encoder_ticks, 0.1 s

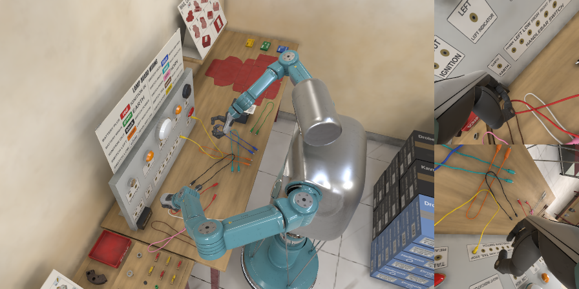R joints 104 60 -117 123 52 -31 -71, 512 -193 207, 92 7 -38, -32 70 -64, 13, tips 18 27 106, 17 67 107, 6 43 74. L joints 95 43 -120 98 43 -45 77, 550 221 90, 0 2 -100, -99 10 0, 0, tips 18 -39 108, 19 -52 108, 6 -44 66. Torso joints 358. Base. Camera 151 785 1329, 20 -61 -77, -95 -32 0
3231,2734,715,3445,2642,1699,1242,13,18,27,106,17,67,107,6,43,74,3134,2535,683,3167,2534,1540,2929,0,18,-39,108,19,-52,108,6,-44,66,358,0,0,2048

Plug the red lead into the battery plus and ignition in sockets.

3228,2734,715,3444,2639,1700,1244,13,18,27,106,17,66,107,6,43,74,3067,2517,690,3092,2486,1569,2975,0,19,-44,105,20,-48,106,6,-44,65,359,0,0,2048
